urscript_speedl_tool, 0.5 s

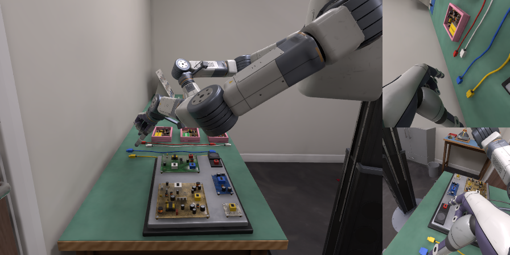R 68 242 986, 46 88 4, 8 0 -100, 72, tips 15 -12 123, 15 106 124, 6 44 74, -10 40 66, -21 39 60. L -207 348 946, -58 81 -2, 10 5 -99, 72, tips 15 12 123, 15 -106 124, 6 -43 74, -10 -40 66, -21 -39 60. Base. Camera 442, 1 30 95, 100 -3 0

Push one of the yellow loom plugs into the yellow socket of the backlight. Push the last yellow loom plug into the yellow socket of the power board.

speedl(in_tool([0.000, 0.000, 0.000, 0.00, 0.00, 0.00]), a=5) # right
rq_move(65) # right
set_thumb([0.000, 0.000, 0.000]) # right
set_index([0.000, 0.000, 0.000]) # right
set_middle([0.000, 0.000, 0.000]) # right
set_ring([0.000, 0.000, 0.000]) # right
set_little([0.000, 0.000, 0.000]) # right
speedl(in_tool([-0.003, -0.019, -0.003, 0.00, -0.12, 0.13]), a=5) # left
rq_move(65) # left
set_thumb([0.000, 0.000, 0.000]) # left
set_index([0.000, 0.000, 0.000]) # left
set_middle([0.000, 0.000, 0.000]) # left
set_ring([0.000, 0.000, 0.000]) # left
set_little([0.000, 0.000, 0.000]) # left
set_base([0.000, 0.000, 0.000])
